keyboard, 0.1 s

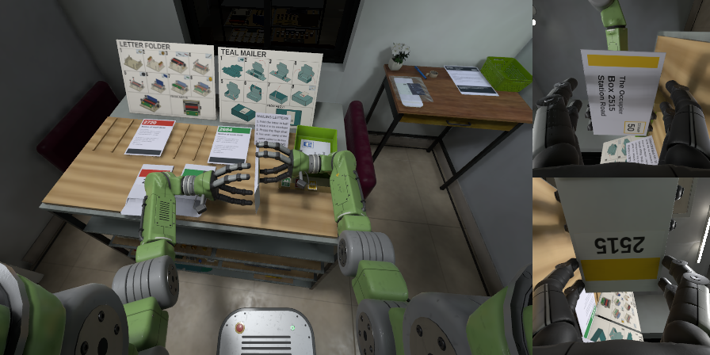R -17 566 448, -100 0 0, 0 -100 0, 115, tips 18 -67 147, 18 65 147, -18 65 147, -18 -66 147. L -56 566 366, 100 0 0, 0 100 0, 126, tips 18 71 147, 18 -70 147, -18 -70 148, -18 71 148. Base. Head 0 55. Camera 723, 0 82 57, 100 0 0

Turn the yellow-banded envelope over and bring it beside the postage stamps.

R> x15 L> d7 x10 thumb 0 -4 1 index 0 7 2 middle 0 6 1 ring 0 -6 2
